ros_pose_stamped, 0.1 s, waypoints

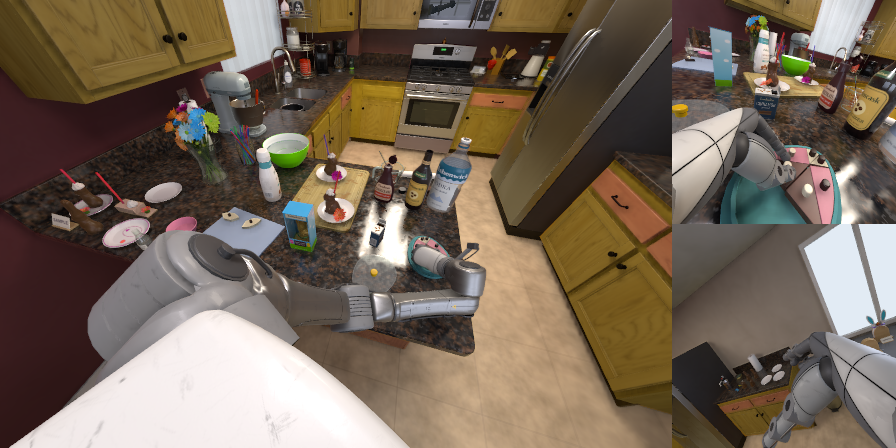R 442 -396 667, 89 20 -42, 27 -95 13, 104, tips 9 -10 133, 25 112 135, 7 113 135, -11 113 131. L 709 168 41, 69 22 -69, 30 -95 -1, 2, tips 16 -37 135, 17 -62 136, 7 -48 74, -11 -44 66. Base. Head 43 45. Camera 114 53 700, 51 48 -71, 69 -73 0
right_pose: {position: {x: 0.4424, y: -0.3957, z: 0.6670}, orientation: {x: -0.828, y: -0.151, z: -0.540, w: 0.022}}
right_gripper: {position: 0.1037}
right_thumb: {thumb_x: 0.0088, thumb_y: -0.0100, thumb_z: 0.1331}
right_index: {index_x: 0.0249, index_y: 0.1122, index_z: 0.1349}
right_middle: {middle_x: 0.0065, middle_y: 0.1127, middle_z: 0.1353}
right_ring: {ring_x: -0.0114, ring_y: 0.1131, ring_z: 0.1313}
left_pose: {position: {x: 0.7091, y: 0.1679, z: 0.0407}, orientation: {x: -0.908, y: -0.137, z: -0.391, w: 0.064}}
left_gripper: {position: 0.0017}
left_thumb: {thumb_x: 0.0162, thumb_y: -0.0369, thumb_z: 0.1349}
left_index: {index_x: 0.0171, index_y: -0.0617, index_z: 0.1363}
left_middle: {middle_x: 0.0073, middle_y: -0.0478, middle_z: 0.0739}
left_ring: {ring_x: -0.0107, ring_y: -0.0444, ring_z: 0.0659}
base: {forward: 0.0000, left: 0.0000, turn_left: 0.000}
head: {pan: 0.757, tilt: 0.792}

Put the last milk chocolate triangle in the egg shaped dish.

right_pose: {position: {x: 0.4418, y: -0.3949, z: 0.6673}, orientation: {x: -0.827, y: -0.152, z: -0.541, w: 0.022}}
left_pose: {position: {x: 0.7090, y: 0.1678, z: 0.0427}, orientation: {x: -0.907, y: -0.141, z: -0.391, w: 0.065}}
left_gripper: {position: 0.0033}
left_thumb: {thumb_x: 0.0163, thumb_y: -0.0363, thumb_z: 0.1347}
left_index: {index_x: 0.0171, index_y: -0.0627, index_z: 0.1363}
left_ring: {ring_x: -0.0107, ring_y: -0.0440, ring_z: 0.0665}
base: {forward: -0.0001, left: 0.0002, turn_left: 0.000}
head: {pan: 0.746, tilt: 0.791}
